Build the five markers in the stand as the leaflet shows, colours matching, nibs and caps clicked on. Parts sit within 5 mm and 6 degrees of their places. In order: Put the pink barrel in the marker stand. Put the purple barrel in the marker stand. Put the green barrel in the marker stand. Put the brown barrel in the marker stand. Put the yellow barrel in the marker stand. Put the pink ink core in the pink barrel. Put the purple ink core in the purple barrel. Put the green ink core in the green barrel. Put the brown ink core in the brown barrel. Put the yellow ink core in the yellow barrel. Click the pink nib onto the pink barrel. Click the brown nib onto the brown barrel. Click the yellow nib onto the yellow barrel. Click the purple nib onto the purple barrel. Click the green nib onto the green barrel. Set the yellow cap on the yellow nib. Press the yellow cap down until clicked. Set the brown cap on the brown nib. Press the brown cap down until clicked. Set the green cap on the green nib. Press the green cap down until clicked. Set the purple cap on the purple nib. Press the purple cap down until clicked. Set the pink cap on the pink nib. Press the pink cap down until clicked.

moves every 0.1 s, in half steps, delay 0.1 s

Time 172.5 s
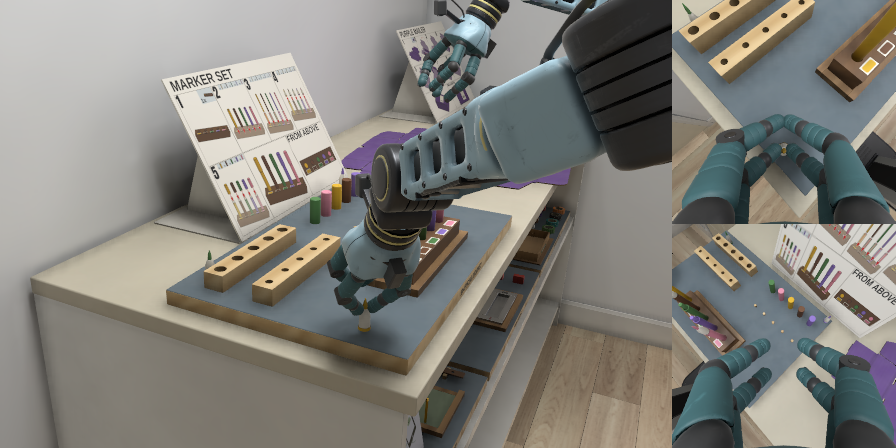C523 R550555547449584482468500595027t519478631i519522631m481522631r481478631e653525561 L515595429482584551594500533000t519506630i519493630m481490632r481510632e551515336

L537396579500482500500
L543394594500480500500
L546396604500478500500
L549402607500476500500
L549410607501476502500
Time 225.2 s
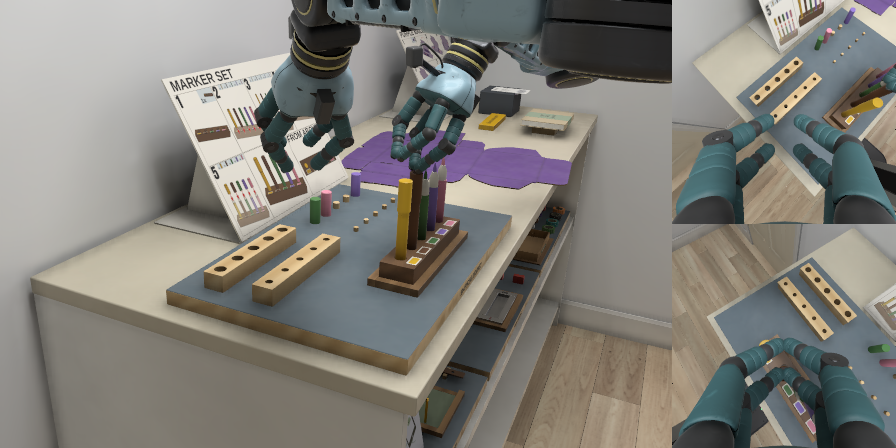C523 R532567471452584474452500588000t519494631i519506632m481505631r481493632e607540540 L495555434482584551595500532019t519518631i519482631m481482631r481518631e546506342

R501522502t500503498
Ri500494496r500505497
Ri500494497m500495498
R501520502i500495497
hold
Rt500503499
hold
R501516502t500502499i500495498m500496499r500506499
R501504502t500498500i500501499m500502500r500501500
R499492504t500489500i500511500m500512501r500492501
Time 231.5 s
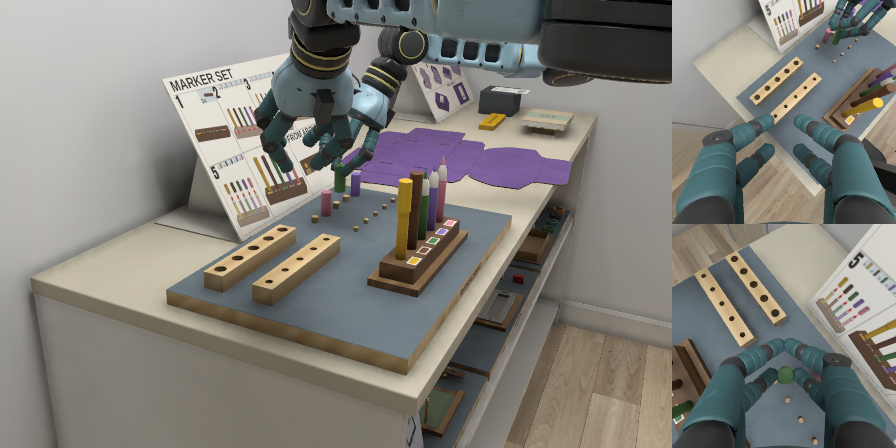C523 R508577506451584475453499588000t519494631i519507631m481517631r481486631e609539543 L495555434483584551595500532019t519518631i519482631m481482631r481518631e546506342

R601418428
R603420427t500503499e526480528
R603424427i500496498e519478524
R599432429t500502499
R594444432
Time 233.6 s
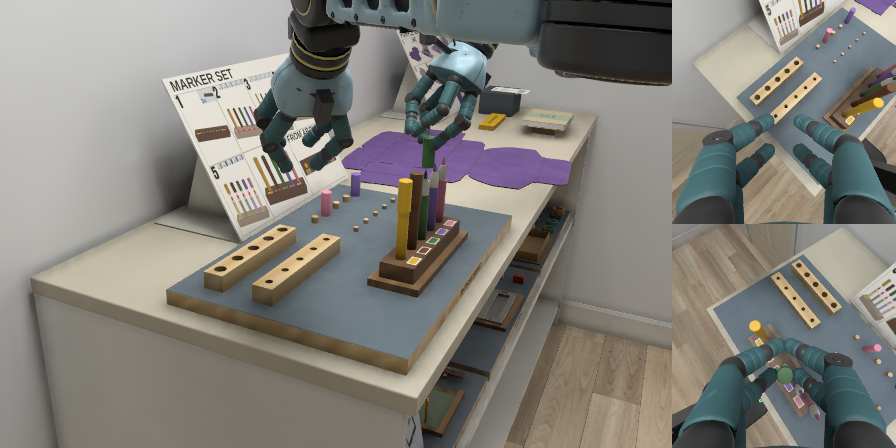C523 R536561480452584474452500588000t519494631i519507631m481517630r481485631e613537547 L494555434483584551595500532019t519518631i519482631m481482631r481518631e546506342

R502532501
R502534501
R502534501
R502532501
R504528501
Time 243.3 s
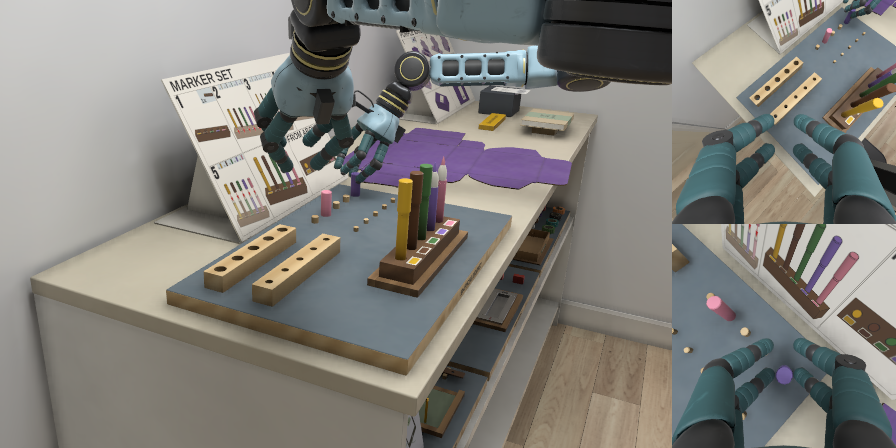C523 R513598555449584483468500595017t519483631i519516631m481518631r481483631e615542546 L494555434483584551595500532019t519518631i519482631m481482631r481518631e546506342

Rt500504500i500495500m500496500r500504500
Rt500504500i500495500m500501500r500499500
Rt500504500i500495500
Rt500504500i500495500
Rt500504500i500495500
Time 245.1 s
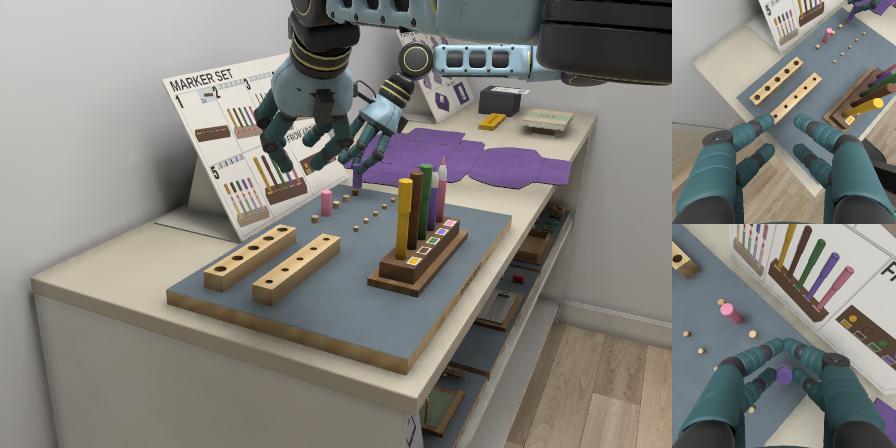C523 R514590551448584484470499595000t519493631i519506631m481516631r481484631e619539550 L494555435483584551595500532019t519518631i519482631m481482631r481518631e546506342

R556418398498512501500t500503499
R560420391498512501500
R562422389500514500500
R561424387499514498500
R561426385498514499500i500495498
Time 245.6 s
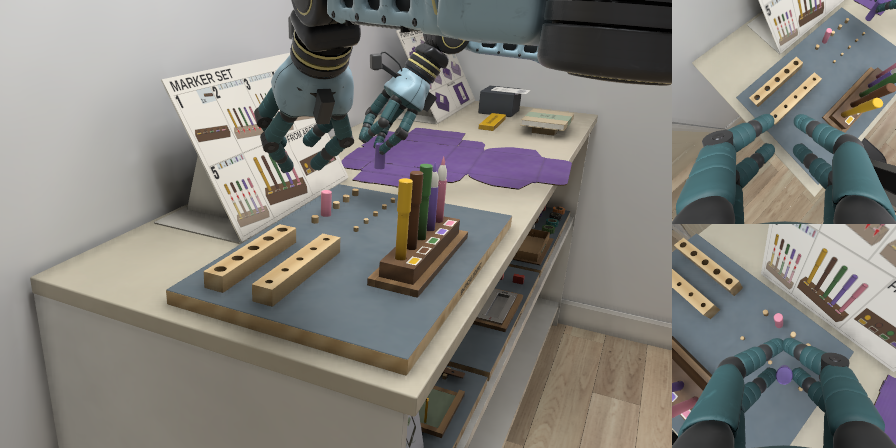C523 R526573529447584489479499598000t519493631i519506631m481516631r481484631e629537555 L495555434483584551595500532019t519518631i519482631m481482631r481518631e546506342

R562428382498514499500
R562430382498514501500t500503499e490488501
R564434382500514500500e476486496
R564438382500514500500
R561444387499512498500i500496498
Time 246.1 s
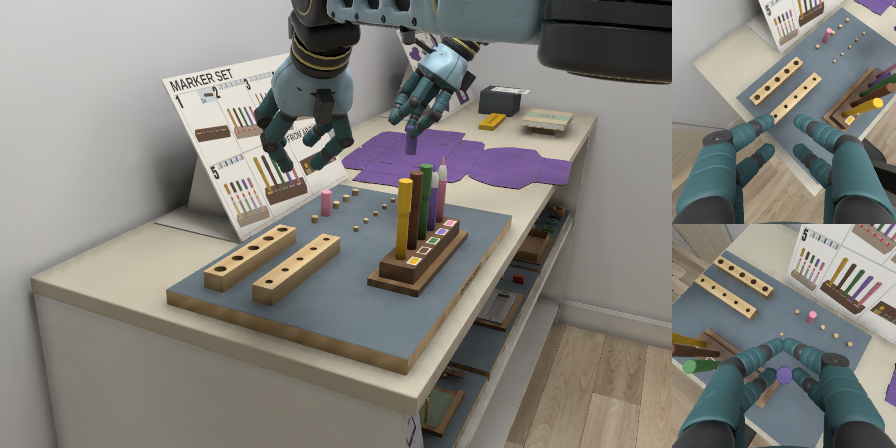C523 R537561507445584494489499599000t519493631i519506631m481516631r481484631e627534555 L495555434483584551595500532019t519518631i519482631m481482631r481518631e546506342

R557452394498512499500
R549472413t500502499
R538492432500506500500
R526506456
R515512478500502500500
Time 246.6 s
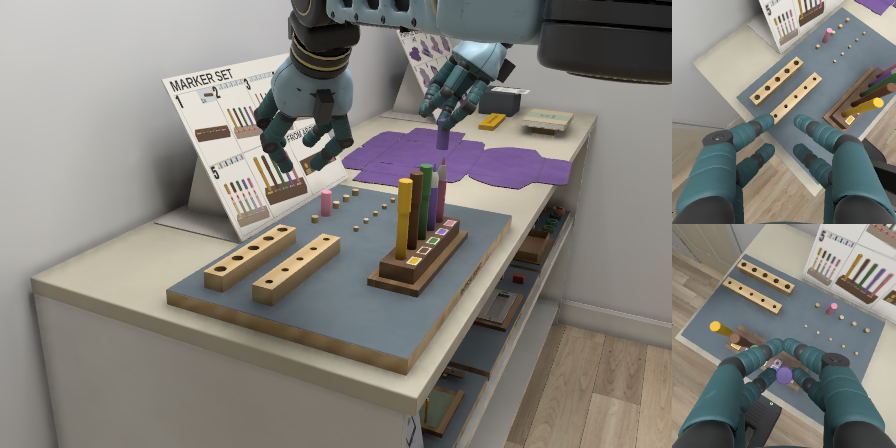C523 R544557492445584497493499600000t519493631i519506631m481516631r481484631e619535551 L494555434483584551595500532019t519518631i519482631m481482631r481518631e546506342

R508512490i500496498
hold
R504506499
hold
hold
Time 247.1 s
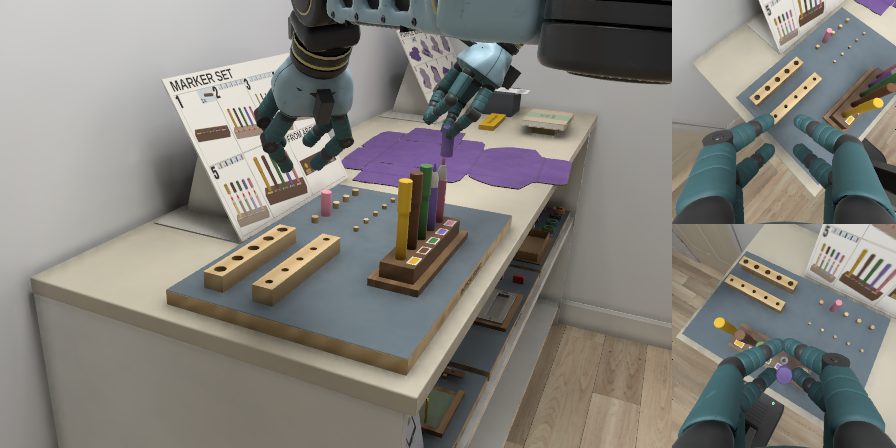C523 R545559492446584497494500600000t519493631i519506631m481516631r481484631e619536551 L494555434483584551595500532019t519518631i519482631m481482631r481518631e546506342

R502500501
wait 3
R490500501
R479504499
R475510498i500497498
R479516499
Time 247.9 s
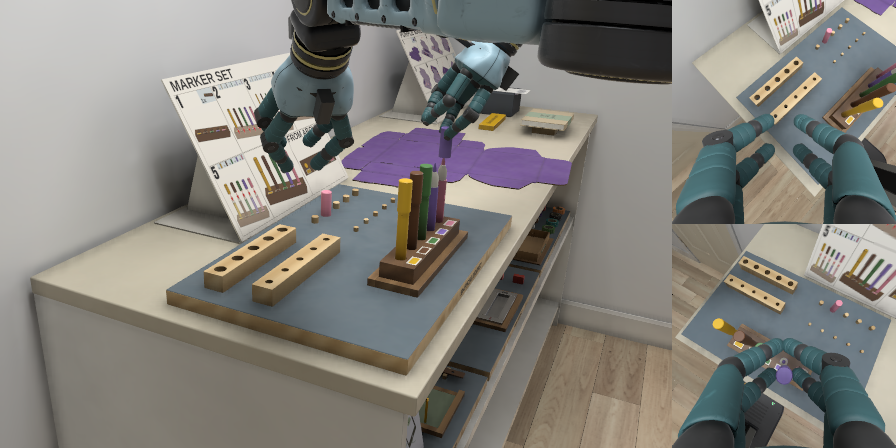C523 R542559492446584497494500600000t519493631i519506631m481516631r481484631e618536550 L494555434483584551595500532019t519518631i519482631m481482631r481518631e546506342

R489522499
R496526499
R502530499t500501499
R502532499
R502534501
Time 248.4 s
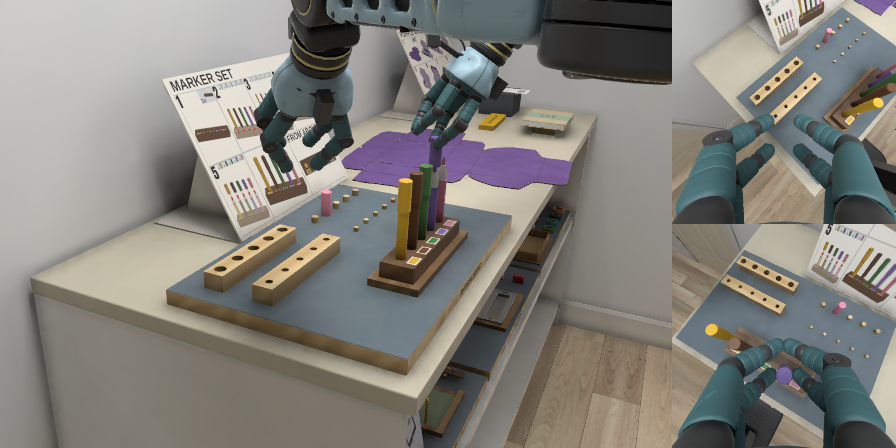C523 R540564491446584497494500600000t519493631i519506631m481516631r481484631e618539549 L494555434483584551595500532019t519518631i519482631m481482631r481518631e546506342

R502534501t500502499e509508502
R504528501
R504522501
R504514501
hold
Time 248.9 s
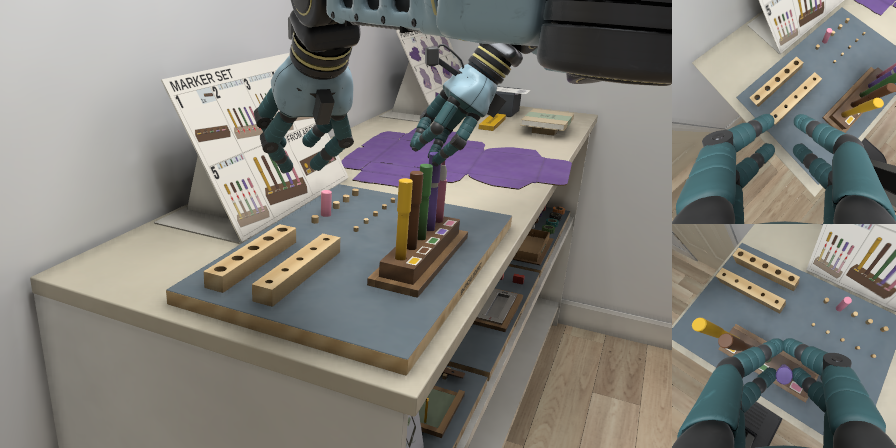C523 R540570491446584497494500600000t519493630i519506631m481516631r481484631e620540550 L494555434483584551595500532019t519518631i519482631m481482631r481518631e546506342

hold
hold
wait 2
Rt500498500i500501499m500498499r500502499
Rt500490501i500510501m500502500r500498500
Rt500485500i500516500m500504500r500495500
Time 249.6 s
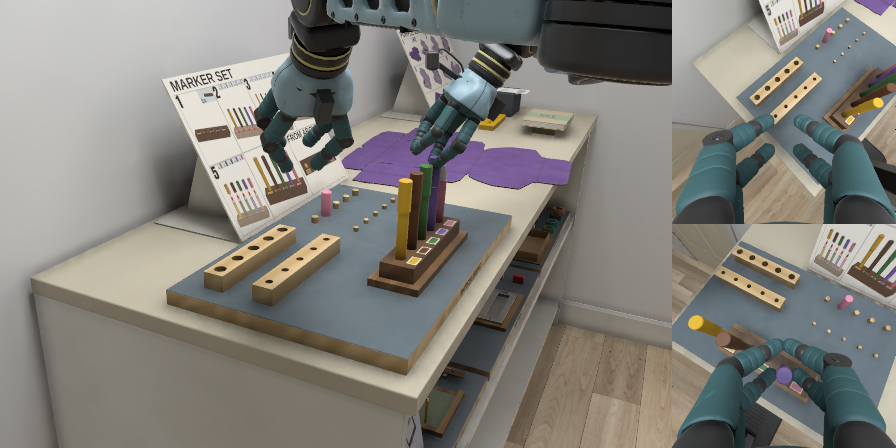C523 R541570491446584497494500600002t519490631i519508630m481516631r481484631e620540550 L494555434483584551595500532019t519518631i519482631m481482631r481518631e546506342

Ri500515501m500505500
Rt500493500i500509500
R502496499t500498500m500502500
R502488499
R502476499t500501500
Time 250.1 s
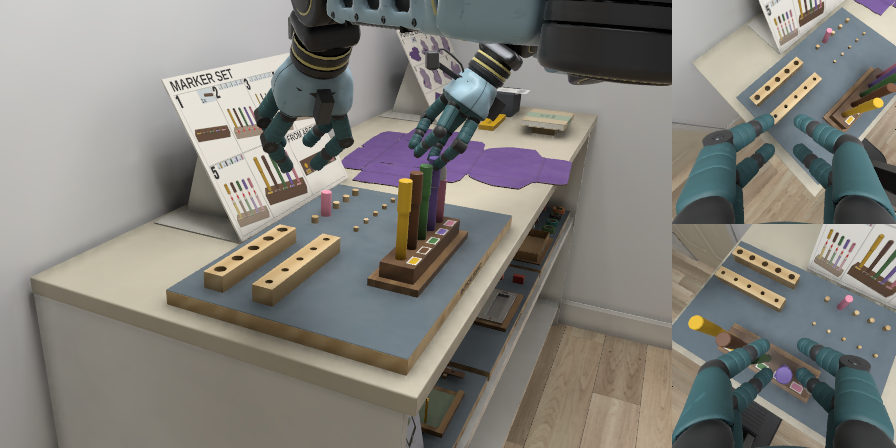C523 R540570491446584497494500600028t519478631i519522631m481521631r481480631e620540549 L494555434483584551595500532019t519518631i519482631m481482631r481518631e546506342

R502470501i500499500
R502468501t500501500
R502476501
hold
hold
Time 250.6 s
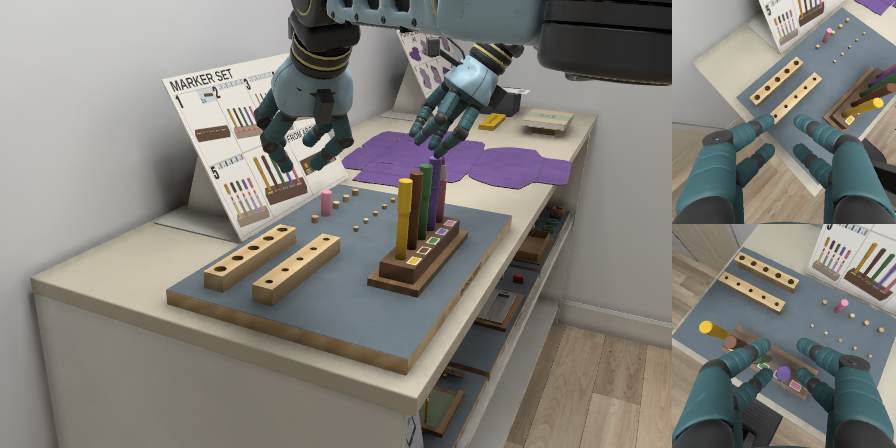C523 R540565492446584497494500600026t519479631i519521631m481521631r481480631e619538550 L494555434483584551595500532019t519518631i519482631m481482631r481518631e546506342

hold
hold
Rt500504500i500495500m500496500r500504500
hold
Rt500504500m500496500r500504500
Rt500504500i500495500m500496500r500504500
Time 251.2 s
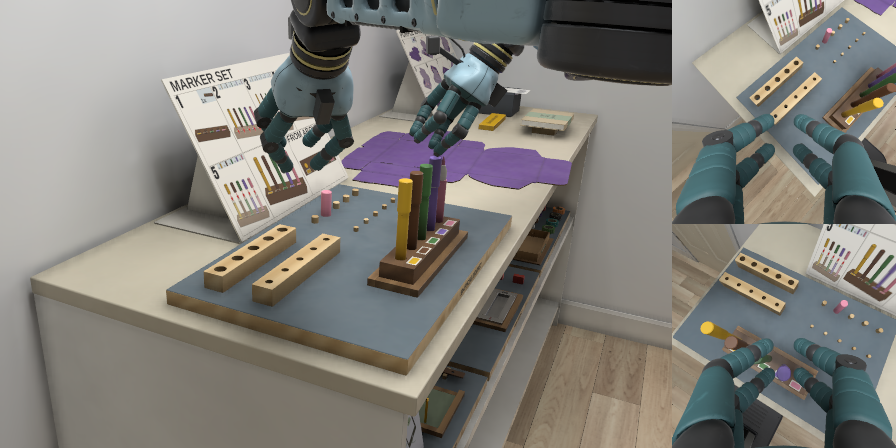C523 R540565492446584497494500600018t519483631i519517631m481518631r481483631e618538550 L494555434483584551595500532019t519518631i519482631m481482631r481518631e546506342

Rt500504500i500495500m500496500r500504500
Rt500504500i500495500m500496500r500504500
Rt500504500i500495500m500496500r500504500
Rt500504500i500495500m500496500r500504500
Rt500504500i500495500m500496500r500504500
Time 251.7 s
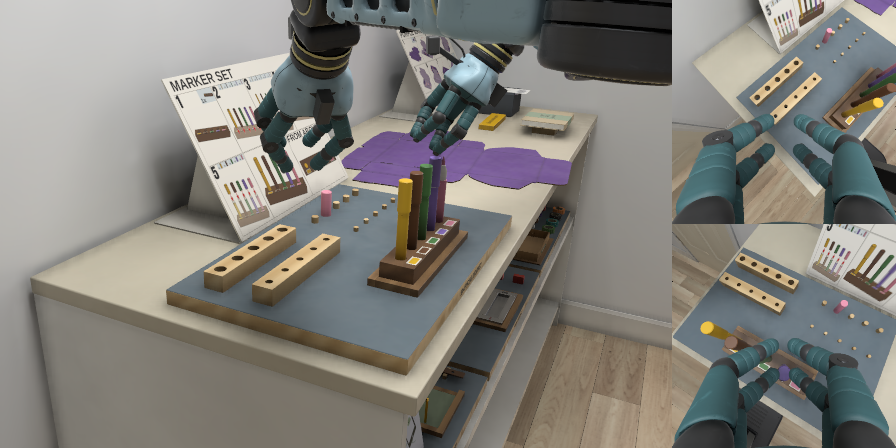C523 R540565492446584497494500600004t519489631i519509631m481512631r481489631e618538550 L494555434483584551595500532019t519518631i519482631m481482631r481518631e546506342

Rt500504500i500495500m500496500r500504500
Rt500504500i500495500m500496500r500504500
Rt500504500m500496500r500504500
Ri500499500m500501500
R502502499t500504498i500494497m500495498r500505498
R502508499t500504498i500493497r500505498
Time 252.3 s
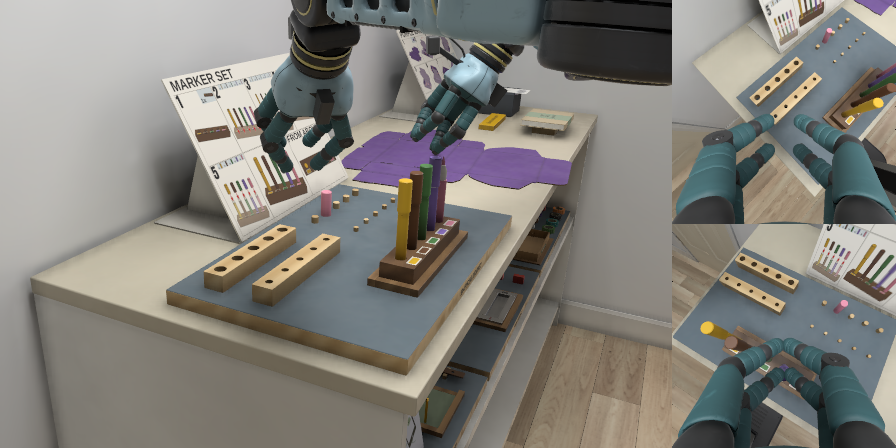C523 R540565492446584497494500600000t519493631i519506632m481508631r481494631e618538550 L494555434483584551595500532019t519518631i519482631m481482631r481518631e546506342

R502512499
R502516499
R500516500
R500516500
R501518502
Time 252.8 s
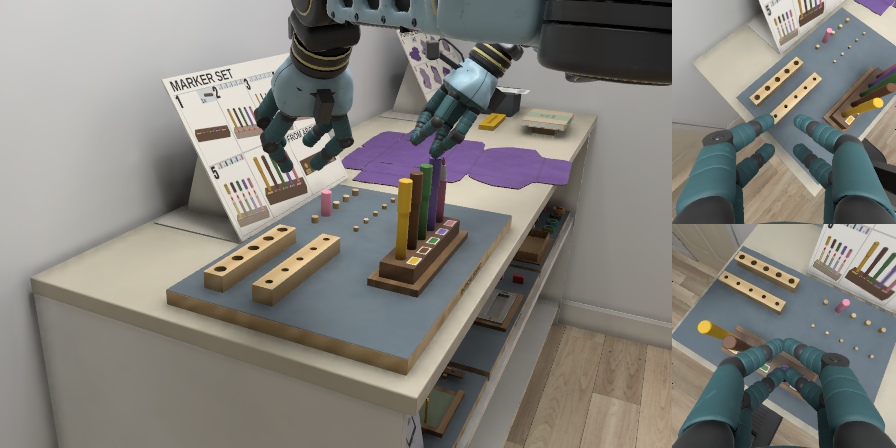C523 R540567491445584497494500600000t519493631i519506631m481507630r481494630e619539549 L495555434482584551595500532019t519518631i519482631m481482631r481518631e546506342

R501520502t500503499
hold
Ri500494498
Rt500503499
hold
Rt500502498i500495497
hold
R501516502m500496499r500503499
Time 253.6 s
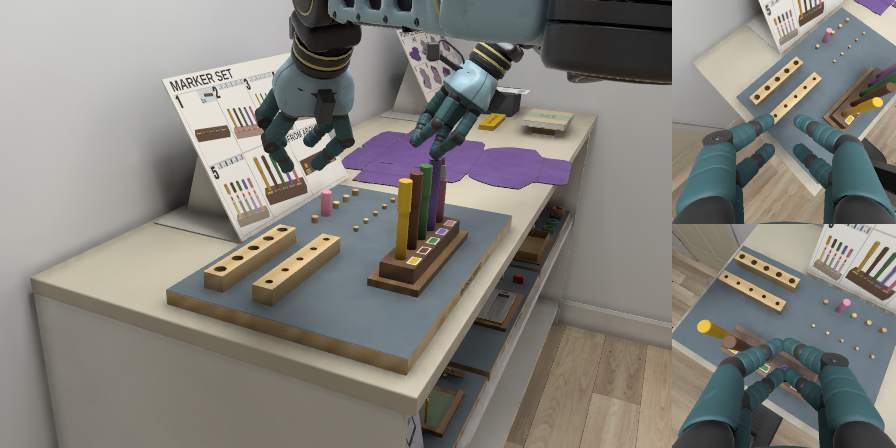C523 R540567491445584497494500600000t519492631i519505631m481507630r481494630e619539549 L495555434483584551595500532019t519518631i519482631m481482631r481518631e546506342

R501504502t500498500i500501499m500501500r500498500
R497490505t500490501i500511500m500509501r500490501
R485480514500498500500t500485501i500518501m500515502r500484502
R470476527500494500500i500516501m500516502r500483502
R450488546501490502500m500510501e500480508
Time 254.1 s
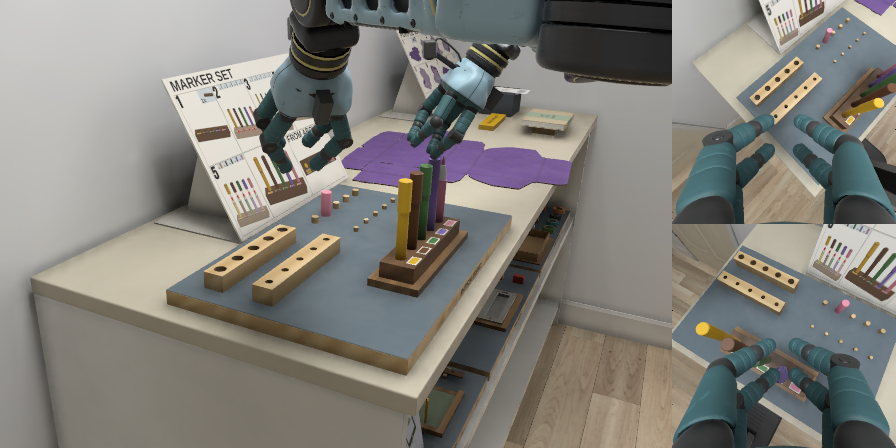C523 R538565493446584496493500600023t519479631i519519631m481518631r481482631e618539549 L494555435483584551595500532019t519518631i519482631m481482631r481518631e546506342

R429508562501486502500r500495500
R415530576499484502500m500501500r500499500
R404544585498482501500
R401552588499482502500t500501500i500499500
R401558588501480502500
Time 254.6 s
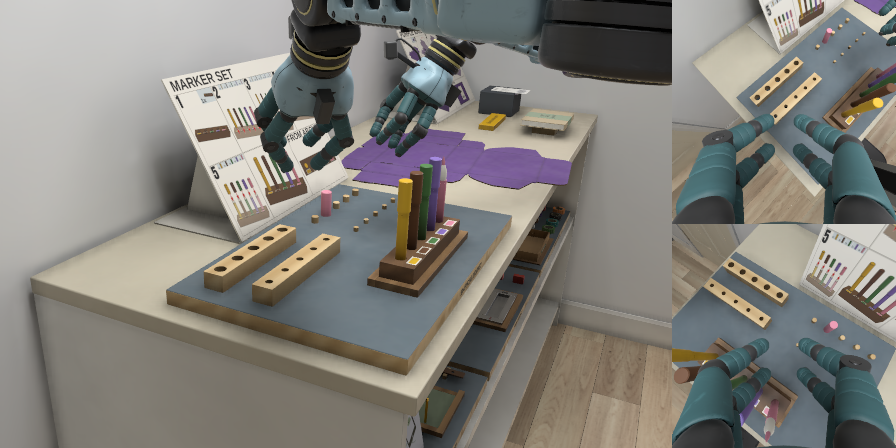C523 R522570506447584490482501598030t519477631i519523632m481522631r481477631e617537549 L494555434483584551595500532019t519518631i519482631m481482631r481518631e546506342

R403562587501482502500
R406566585501482502500
R413568579501484504500
R421568570501486504500
R440564555501490504500e453504456
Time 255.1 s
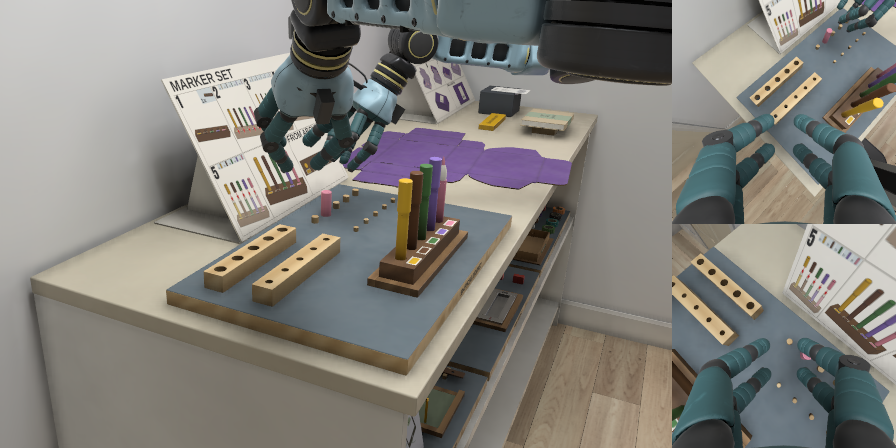C523 R505583522449584483470501595028t519478631i519522631m481522631r481477631e609539543 L494555434482584551595500532019t519518631i519482631m481482631r481518631e546506342

R457558540e461502463
R477546525
R489530513
R497516505
hold
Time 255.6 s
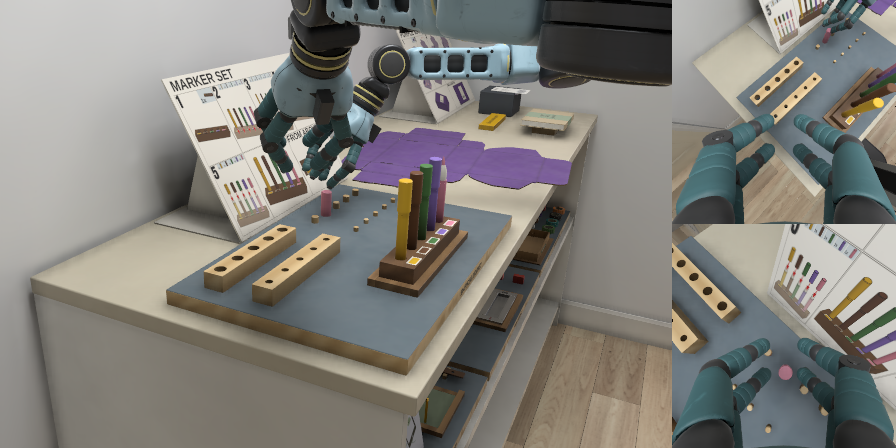C523 R499591527449584482468500595028t519478631i519522631m481522631r481477631e604540538 L494555434483584551595500532019t519518631i519482631m481482631r481518631e546506342

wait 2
R504500501
hold
R504502501
R504512501
R504522501
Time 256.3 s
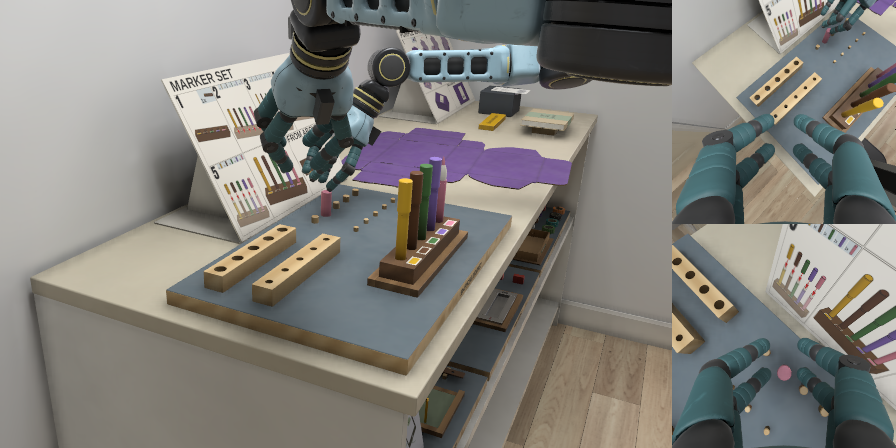C523 R499592527448584483468500595028t519478631i519522631m481522631r481477631e604540538 L494555434483584551595500532019t519518631i519482631m481482631r481518631e546506342

R504530501
R504532499
R504524499
hold
hold
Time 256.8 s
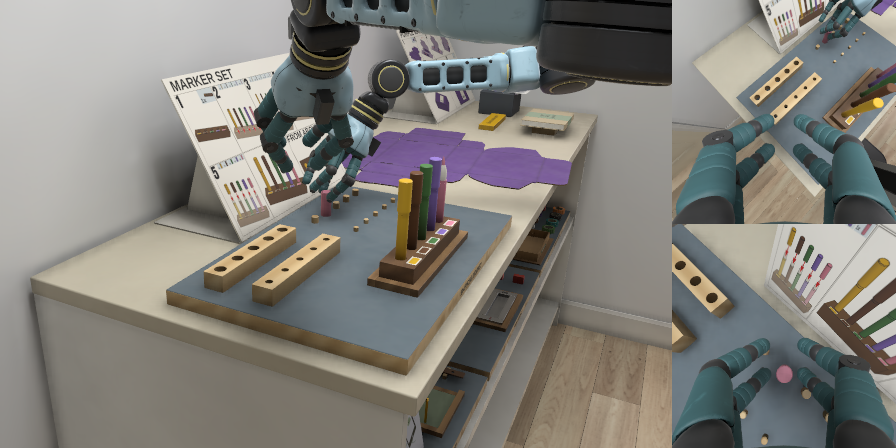C523 R499598527448584482468500595028t519478631i519522631m481522631r481477631e604542536 L494555434483584551595500532019t519518631i519482631m481482631r481518631e546506342

hold
hold
Rt500506500i500494500m500494500r500506500
hold
Rt500506500i500494500m500494500r500506500
Rt500506500i500494500m500494500r500506500
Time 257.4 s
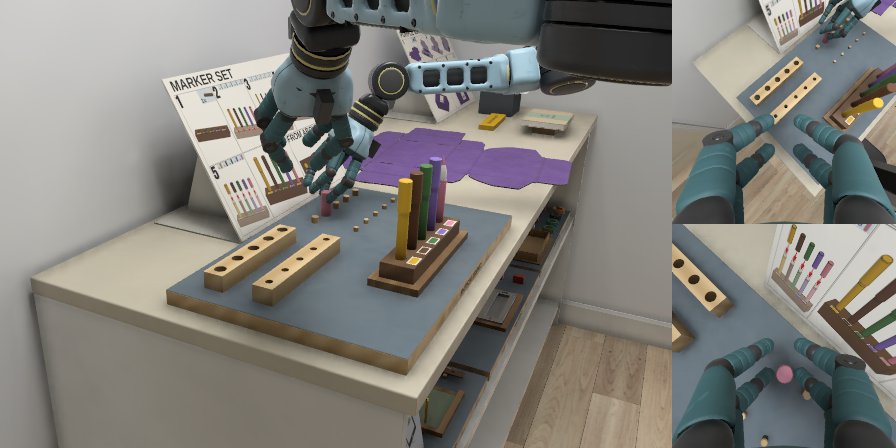C523 R499598527448584482468500595017t519484631i519517631m481517631r481483631e604542536 L494555434483584551595500532019t519518631i519482631m481482631r481518631e546506342

Rt500506500i500494500m500494500r500506500
Rt500506500i500494500m500499500r500501500
Rt500506499i500494499
Rt500506500i500494500
Rt500505500i500494500m500499499r500501499
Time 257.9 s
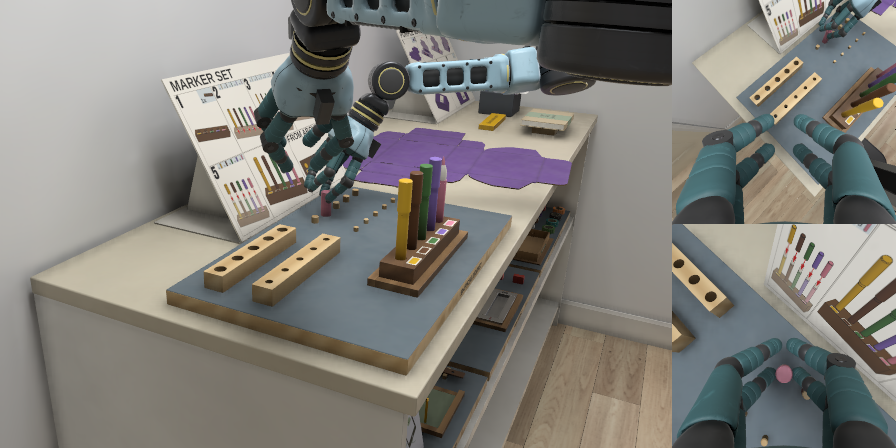C523 R499598527448584483468500595000t519493631i519508631m481516632r481484632e604542536 L494555434483584551595500532019t519518631i519482631m481482631r481518631e546506342

Rt500500499i500499500m500496499r500504499
R502494501t500503498i500494497m500490497r500509497
R506476498t500502498i500496497m500492497r500507497
R514452496500502500500t500506497i500490495m500487495r500513495
R533430485500504500500t500502499i500497498m500493498r500507498
R557416473500508500500m500494498
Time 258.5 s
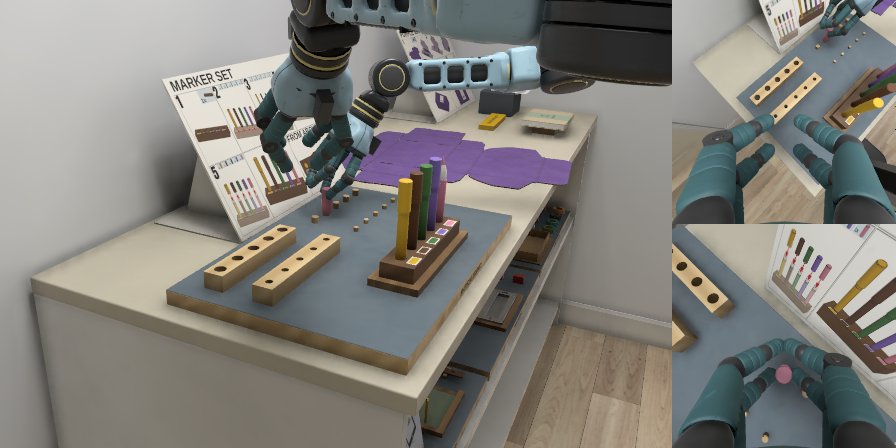C523 R500592526448584483469500595000t519494630i519506630m481515631r481485631e606541539 L494555434483584551595500532019t519518631i519482631m481482631r481518631e546506342

R579408461500512500500
R596408454500514500500e565478559
R603410450500514500500
R609412449499514498500
R610416446499516498500
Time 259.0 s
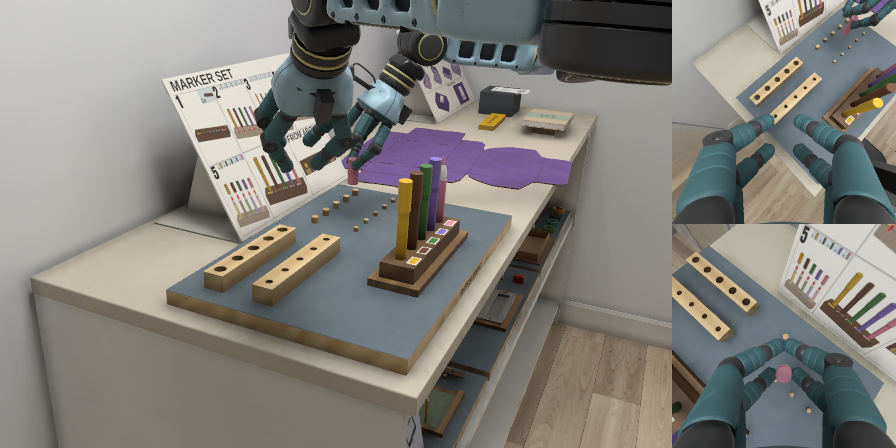C523 R516575518446583488477499597000t519494630i519507630m481515632r481484632e618537550 L495555434483584551595500532019t519518631i519482631m481482631r481518631e546506342

R612418446498516499500
R612420446499516498500
R611424444499516498500
R608432447499516498500e526474520
R603444450499516498500
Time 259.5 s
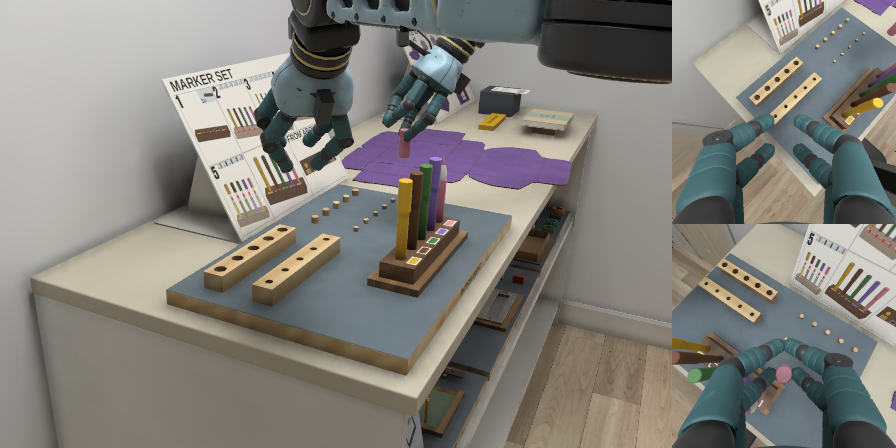C523 R535562508445583493487499599000t519494630i519507630m481515632r481484632e627534555 L495555434483584551595500532019t519518631i519482631m481482631r481518631e546506342

R586466459
R568488468499508498500
R544504478
R524512488
R511512495
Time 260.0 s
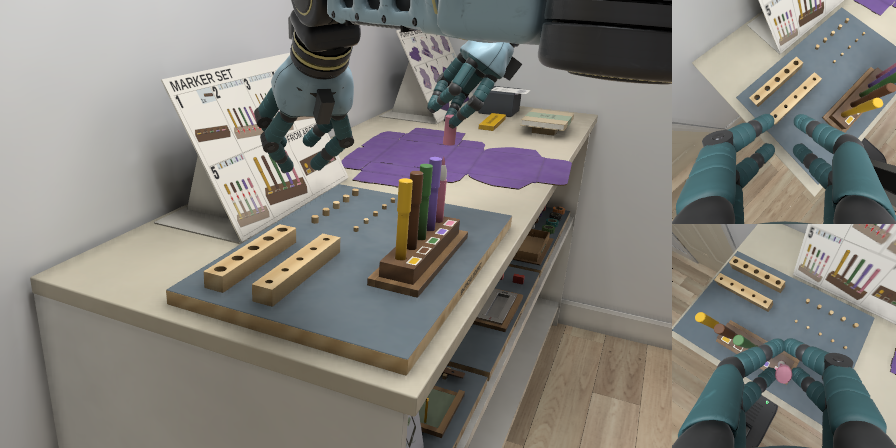C523 R548557501445583497494500600000t519494630i519507630m481515632r481484632e629532556 L495555434483584551595500532019t519518631i519482631m481482631r481518631e546506342

R506510498
hold
hold
hold
hold
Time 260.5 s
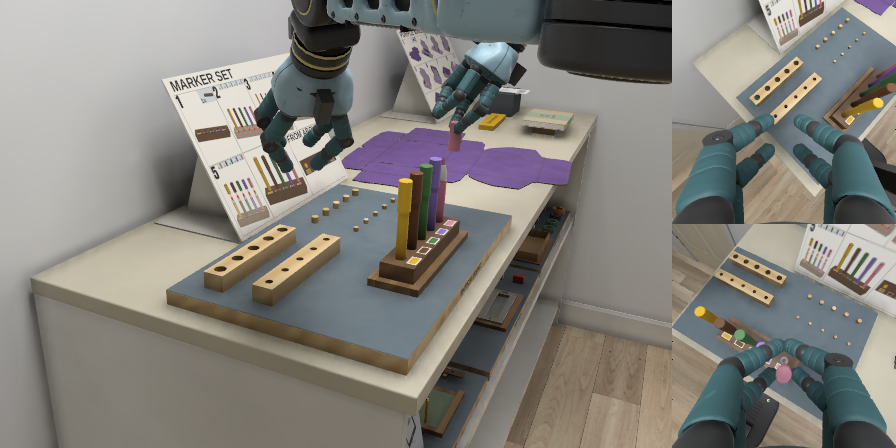C523 R549559501445584497494500600000t519494630i519507630m481515632r481484632e630533556 L495555434483584551595500532019t519518631i519482631m481482631r481518631e546506342

R492502500
R481506499
R479512497
R482516496
R491522498
R498528499
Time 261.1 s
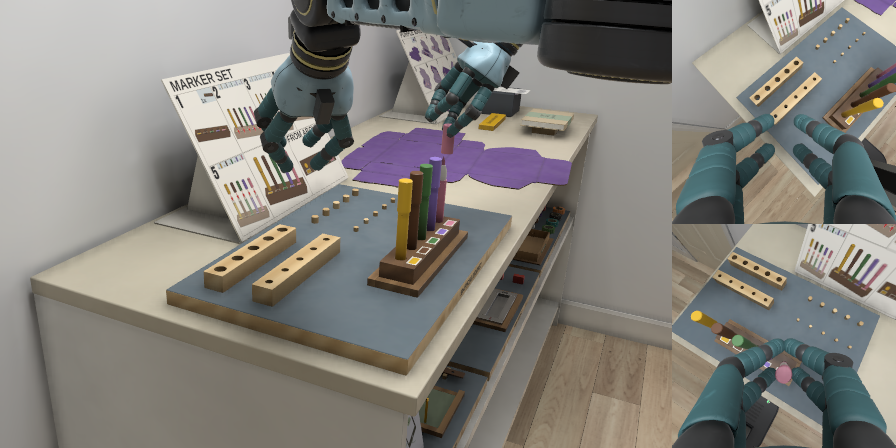C523 R546561501446584497494500600000t519494630i519507630m481515632r481484632e628534555 L494555434483584551595500532019t519518631i519482631m481482631r481518631e546506342

R502532499
R502534499
R502534501
R502534499
R502530501
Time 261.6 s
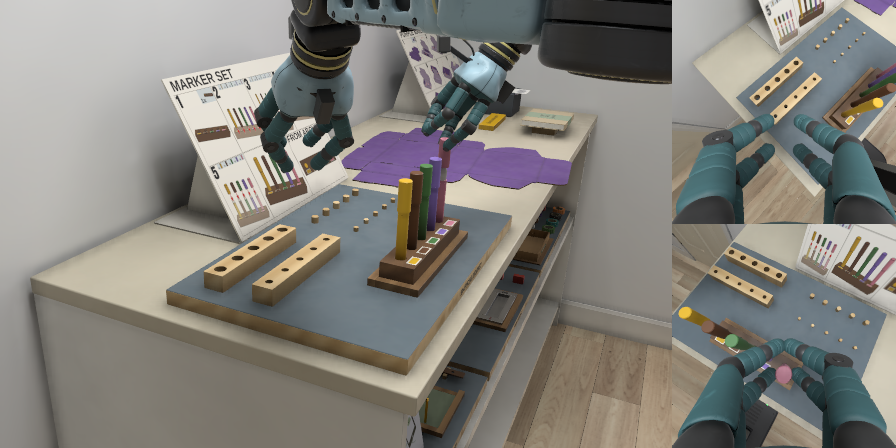C523 R545567500446584497494500600000t519494630i519507630m481515632r481484632e629537555 L494555434483584551595500532019t519518631i519482631m481482631r481518631e546506342

R502522501
R502514501
hold
R504502499
hold
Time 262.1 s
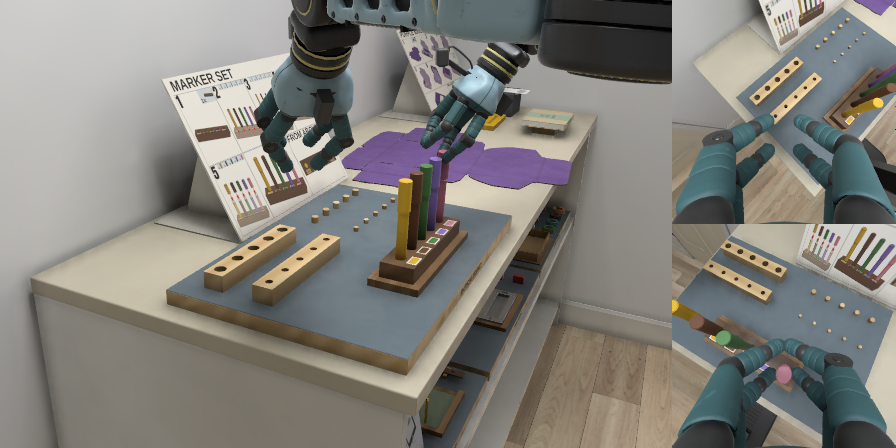C523 R546570501445584497494500600000t519494630i519507630m481515632r481484632e630538555 L494555434483584551595500532019t519518631i519482631m481482631r481518631e546506342

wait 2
Ri500497499
Rt500497500i500502499m500496498r500504498
Rt500490501i500509501m500502499r500499499
Rt500487501i500513501m500505500r500495500
Rt500489501m500505500r500495500
Rm500504500
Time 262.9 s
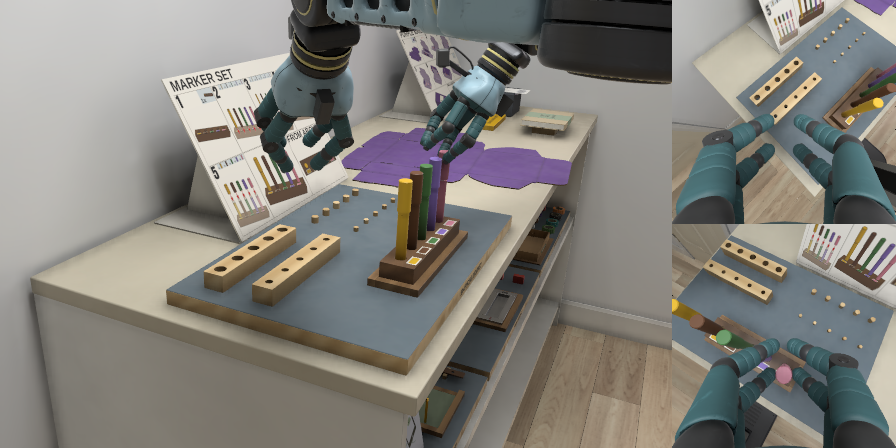C523 R546570501446584497494500600016t519484631i519515631m481518631r481482631e630538555 L494555434483584551595500532019t519518631i519482631m481482631r481518631e546506342

hold
Rm500501500
R502496499
R502488499
R502476499
R502470501
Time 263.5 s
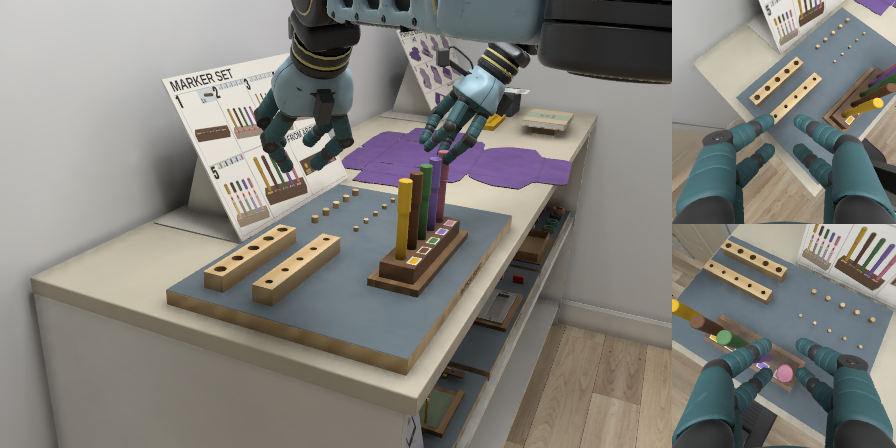C523 R546570500446584497494500600025t519480631i519520631m481521631r481479631e630538555 L494555434483584551595500532019t519518631i519482631m481482631r481518631e546506342

R502468501
R502478501
hold
hold
hold
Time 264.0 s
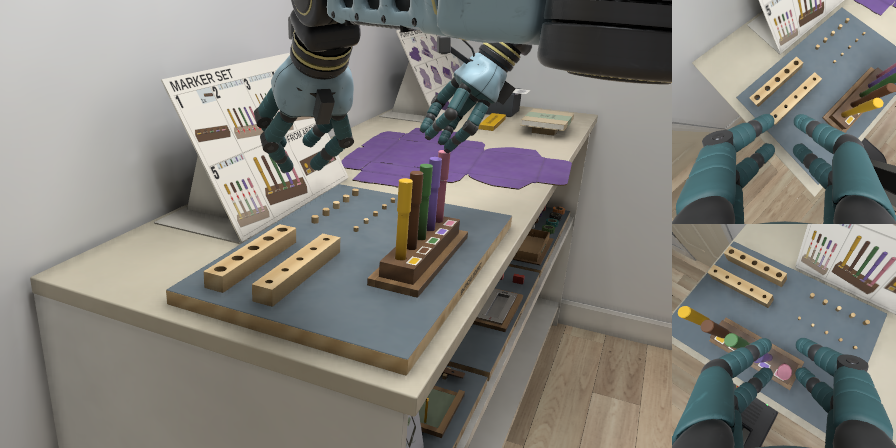C523 R546565501446584497494500600025t519480631i519520631m481521631r481479631e629536555 L494555434483584551595500532019t519518631i519482631m481482631r481518631e546506342

R502498499
hold
Rt500506500i500494500m500495500r500506500
hold
Rt500506500i500494500m500495500
Rt500506500i500494500m500495500r500506500
Rt500506500i500494500m500495500r500506500
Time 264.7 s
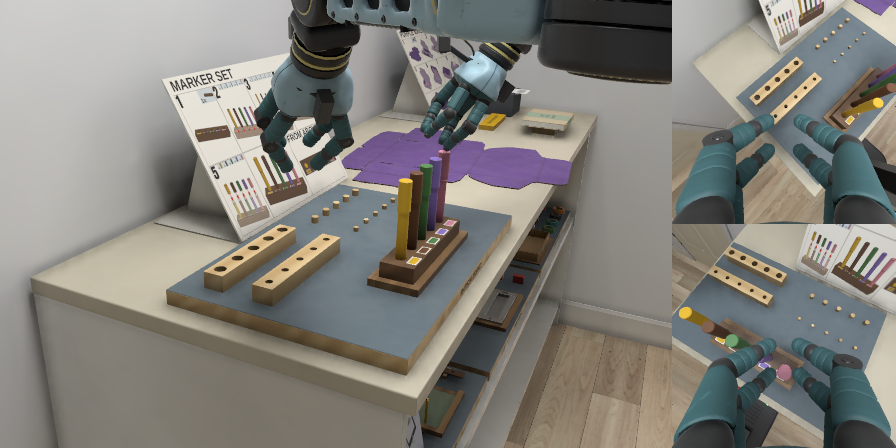C523 R546565501445584497494500600013t519486631i519515631m481516631r481485631e629536555 L494555434483584551595500532019t519518631i519482631m481482631r481518631e546506342

Rt500506500i500494500m500495500r500506500
Rt500506500i500494500m500495500r500506500
Rt500505500i500494500m500495500r500506500
Rm500495500r500506500
R501504502m500495500
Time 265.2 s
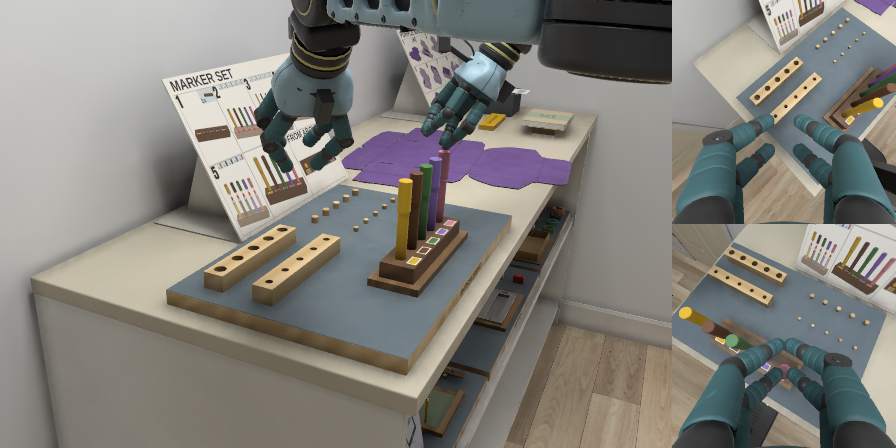C523 R546565500445584497494500600000t519494632i519507632m481509631r481494631e629536555 L494555434483584551595500532019t519518631i519482631m481482631r481518631e546506342

R499508502t500505498i500494497m500496498r500504498
R497512503i500493497m500496498r500504498
R498514501t500504498i500494497e500500500
R500516500t500504498i500493497m500495498r500505498
R502518499t500505498r500505498
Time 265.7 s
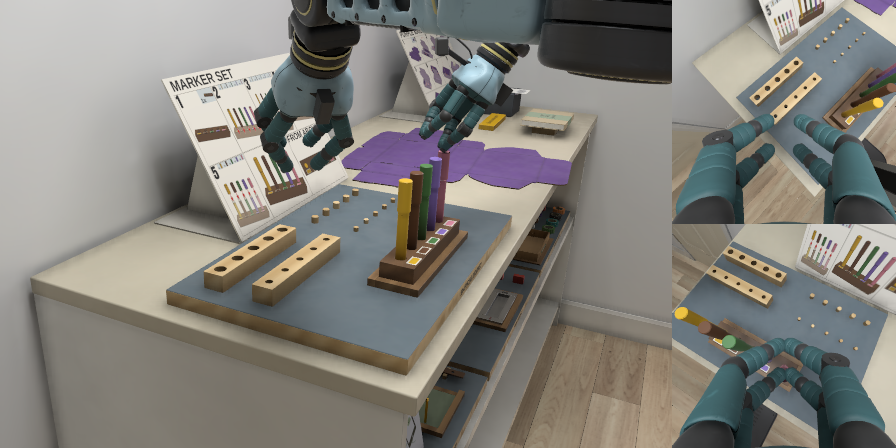C523 R545566501445584497494500600000t519494632i519507632m481508631r481495631e629536555 L495555434483584551595500532019t519518631i519482631m481482631r481518631e546506342

R500522500i500492497
R501522502t500504498i500493497r500505498
hold
hold
hold
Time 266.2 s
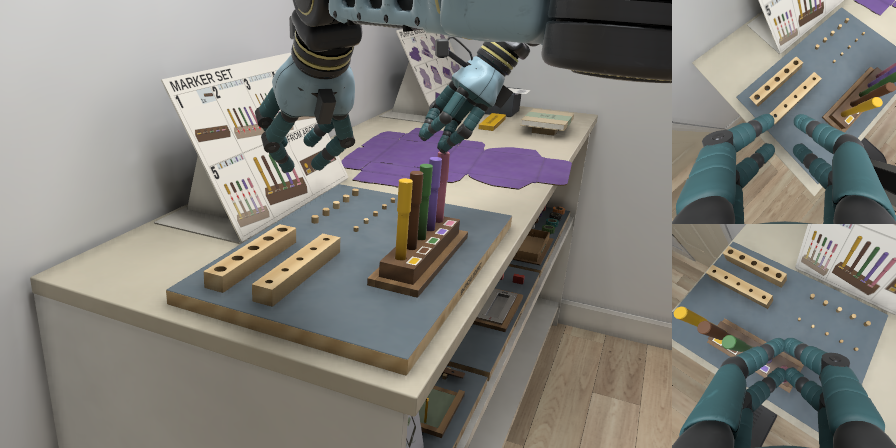C523 R545567501445584497494499600000t519494631i519507632m481508631r481495630e629536555 L495555434483584551595500532019t519518631i519482631m481482631r481518631e546506342

Ri500494497
Rt500503498
R500510500t500499499i500498498m500498499r500501499
R501494502t500490500i500509500m500507501r500491501
R501478512498498499500t500483500i500517500m500514501r500483501
R502464524498496501500t500484500i500517500m500516501r500481501
R509454551500492500500
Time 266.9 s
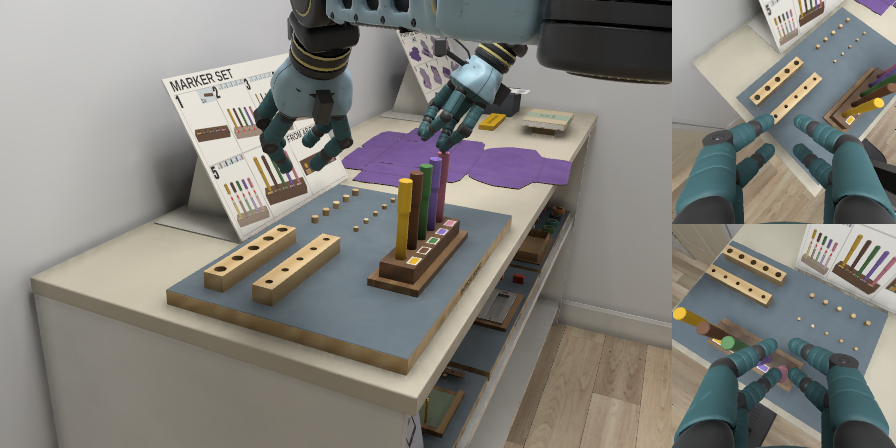C523 R544565502446584496493500600023t519480631i519519631m481518631r481483631e629535555 L494555435483584551595500532019t519518631i519482631m481482631r481518631e546506342

R514454579501486502500r500493500
R515460606500482500500t500499500i500502500m500502500r500498500
R516466624500480500500
R514472633500478500500
R515478635501478502500t500501500i500499500
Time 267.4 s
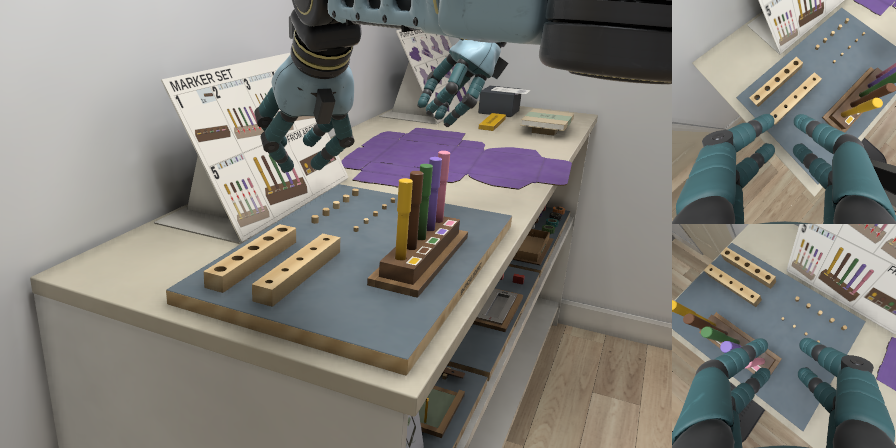C523 R547557523447584489480500598032t519476631i519524631m481524631r481476631e643528560 L495555435483584551595500532019t519518631i519482631m481482631r481518631e546506342

R515482628501478502500
R515484620501480502500
R513486604500484500500
R512490586500488500500
R509494558
